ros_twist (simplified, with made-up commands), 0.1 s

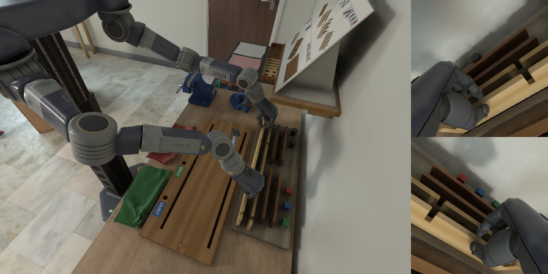R 728 -121 92, 0 0 -100, 100 0 0, 0, tips 15 38 123, 16 56 124, 6 45 63, -10 43 56, -22 42 51. L 730 212 92, 0 0 -100, -100 1 0, 0, tips 16 -38 123, 17 -56 125, 6 -45 63, -10 -43 56, -22 -42 51. Base. Camera 700 -485 720, -23 64 -74, 94 35 1

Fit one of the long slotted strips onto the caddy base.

right_twist: {linear: {x: -0.004, y: 0.002, z: 0.034}, angular: {x: 0.00, y: 0.00, z: 0.00}}
right_gripper: {position: 0.001}
right_thumb: {thumb_x: 0.000, thumb_y: 0.000, thumb_z: 0.000}
right_index: {index_x: 0.000, index_y: 0.000, index_z: 0.000}
right_middle: {middle_x: 0.000, middle_y: 0.000, middle_z: 0.000}
right_ring: {ring_x: 0.000, ring_y: 0.000, ring_z: 0.000}
right_little: {little_x: 0.000, little_y: 0.000, little_z: 0.000}
left_twist: {linear: {x: -0.011, y: -0.003, z: 0.037}, angular: {x: 0.00, y: 0.00, z: 0.00}}
left_gripper: {position: 0.000}
left_thumb: {thumb_x: 0.000, thumb_y: 0.000, thumb_z: 0.000}
left_index: {index_x: 0.000, index_y: 0.000, index_z: 0.000}
left_middle: {middle_x: 0.000, middle_y: 0.000, middle_z: 0.000}
left_ring: {ring_x: 0.000, ring_y: 0.000, ring_z: 0.000}
left_little: {little_x: 0.000, little_y: 0.000, little_z: 0.000}
cmd_vel: {linear: {x: 0.000, y: 0.000}, angular: {z: 0.00}}
